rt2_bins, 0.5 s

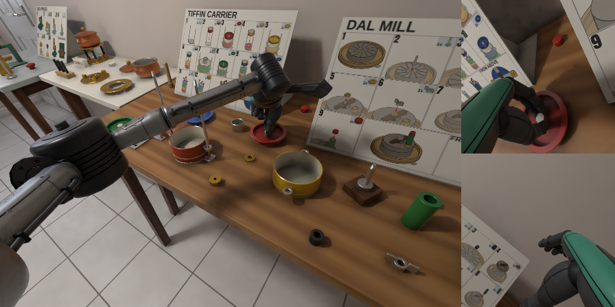R 561 -376 347, 53 0 -85, 85 0 53, 96, tips 15 -12 123, 21 106 124, 4 106 125, -13 107 122, -28 104 102. L 684 123 24, -1 7 -100, -99 -17 0, 10, tips 15 -35 124, 24 -59 125, 6 -62 126, -10 -42 56, -22 -41 51. Base. Head 20 28. Camera 193 31 381, 69 30 -66, 33 -94 -8

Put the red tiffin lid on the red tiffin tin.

0 128 128 128 128 128 128 0 128 128 128 128 128 128 128 128 128 128 128 128 128 128 128 119 143 206 128 128 128 255 128 128 128 128 128 128 128 128 128 128 127 128 128 127 128 128 128 128 128 128
